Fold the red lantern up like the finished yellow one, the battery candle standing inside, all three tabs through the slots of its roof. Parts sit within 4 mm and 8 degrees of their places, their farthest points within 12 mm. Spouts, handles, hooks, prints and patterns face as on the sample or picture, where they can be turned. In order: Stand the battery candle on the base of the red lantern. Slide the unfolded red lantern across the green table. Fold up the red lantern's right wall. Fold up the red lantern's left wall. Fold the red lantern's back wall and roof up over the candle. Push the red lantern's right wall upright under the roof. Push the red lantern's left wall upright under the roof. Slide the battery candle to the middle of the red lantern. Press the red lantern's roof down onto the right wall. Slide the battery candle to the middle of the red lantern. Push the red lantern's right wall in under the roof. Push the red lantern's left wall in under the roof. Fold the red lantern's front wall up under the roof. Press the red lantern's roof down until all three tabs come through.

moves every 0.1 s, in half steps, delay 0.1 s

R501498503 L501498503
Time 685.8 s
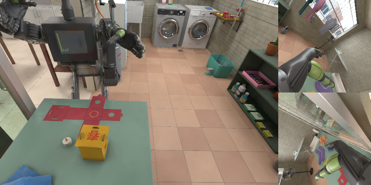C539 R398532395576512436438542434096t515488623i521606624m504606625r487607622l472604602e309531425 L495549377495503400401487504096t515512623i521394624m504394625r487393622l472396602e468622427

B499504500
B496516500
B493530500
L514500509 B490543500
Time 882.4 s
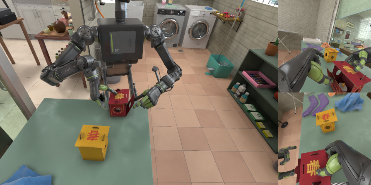C539 R475627384574567507467544417052t515501625i515592625m506543574r490540566l479539560e384621425 L507625380416550478500539592054t515501624i515406625m506456574r490460566l479461560e577638478

L508500503
hold
hold
L507508501499500498500
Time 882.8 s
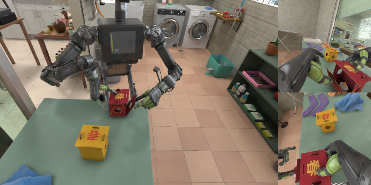C539 R475627384574567507467544417052t515501625i515592625m506543574r490540566l479539560e384621425 L508625380416550478500539592055t515501624i515406625m506456574r490460566l479461560e577638479

L515516499
L520520499
R499496503 L521522498
R497496504500502500500 L521524498
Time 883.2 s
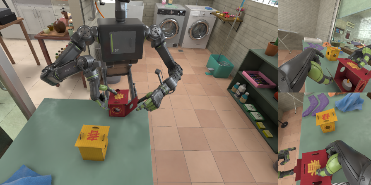C539 R475627384574567507467544417052t515501625i515592625m506543574r490540566l479539560e384621425 L512630380416550478500539592055t515501624i515406625m506456574r490460566l479461560e578638481

R494496505501504502500 L521526497
R489498510505510502500 L519528493502500499500
R489498514508518503500 L514526488
R494498519509522505500 L509518482
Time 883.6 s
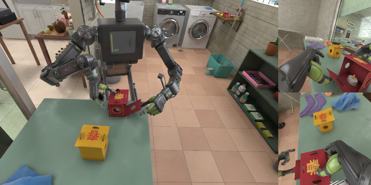C539 R473627385573568503460547421051t515501625i515592625m506543574r490540566l479539560e384621425 L516636378417551479500539592055t515501624i515406625m506456574r490460566l479461560e577639481

R501498520509524505500 L505510478
R509498518511522504500 L500502482
R513498518511520504500e528492475 L498496492
R512498514506516504500e520484477 L497496499
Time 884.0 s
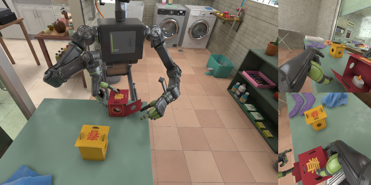C539 R474627389571570496446551433051t515501625i515592625m506543574r490540566l479539560e391621421 L516637374417551479500539592055t515501624i515406625m506456574r490460566l479461560e575639478

R510498511504510503500e514488482
Re509494491
hold
R501498502500500500500
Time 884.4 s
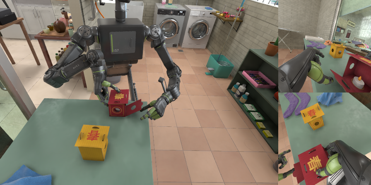C539 R476627390570571494442551436052t515501625i515592625m506543574r490540566l479539560e392619418 L516637374417551479500539592055t515501624i515406625m506456574r490460566l479461560e575639478

hold
L500498500t500505500i500495500
L496498487501502497500t500512499i500488499
L491500473505506496500
L482502460509510491500
